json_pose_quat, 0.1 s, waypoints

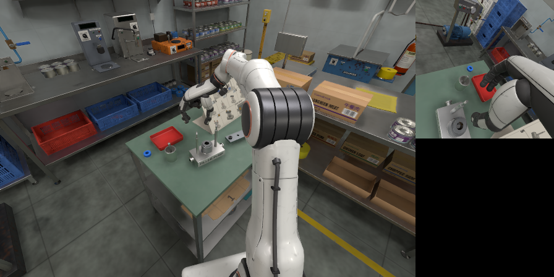R 691 38 248, 1 3 -100, 42 91 3, 68, tips 21 22 177, 34 111 178, 9 111 178, -14 57 94, -30 56 84. Base. Head -13 42. Camera 23 138 743, 72 -16 -67, -22 -98 0
{"arm": {"position": [0.691, 0.038, 0.248], "rotation": [0.002, 0.217, 0.976, 0.013], "gripper": 0.068, "thumb": [0.021, 0.022, 0.177], "index": [0.034, 0.111, 0.178], "middle": [0.009, 0.111, 0.178], "ring": [-0.014, 0.057, 0.094], "little": [-0.030, 0.056, 0.084]}, "base": [0.000, 0.000, 0.000], "head": [-0.221, 0.737]}

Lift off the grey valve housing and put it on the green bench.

{"arm": {"position": [0.687, -0.009, 0.200], "rotation": [-0.002, 0.216, 0.976, 0.010], "gripper": 0.069, "index": [0.033, 0.111, 0.178], "ring": [-0.014, 0.058, 0.093], "little": [-0.030, 0.055, 0.084]}, "head": [-0.235, 0.736]}
